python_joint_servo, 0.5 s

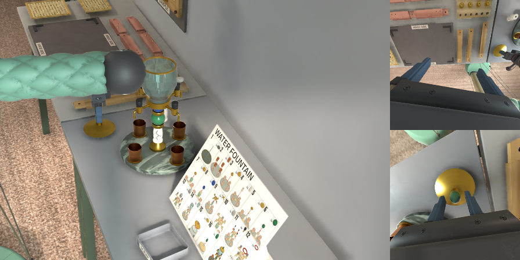R joints 94 2 -116 109 -95 64 100, 528 218 66, 0 0 -100, -11 99 0, 46. L joints -32 87 59 115 100 -116 25, 519 636 477, 0 0 -100, 0 -100 0, 110. Torso joints 724. Base. Camera 631 -1426 1185, 12 80 -58, 99 -11 5
right.servo_j([1.647, 0.037, -2.022, 1.896, -1.655, 1.117, 1.749])
right.gripper.move(0.046)
left.servo_j([-0.551, 1.522, 1.035, 2.005, 1.739, -2.022, 0.435])
left.gripper.move(0.110)
torso.move(0.724)
base.move(0.000, 0.000, 0.000)

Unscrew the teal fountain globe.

right.servo_j([1.770, 0.111, -1.909, 1.942, -1.508, 1.189, 1.810])
right.gripper.move(0.024)
left.servo_j([-0.550, 1.523, 1.036, 2.004, 1.740, -2.023, 0.436])
torso.move(0.723)
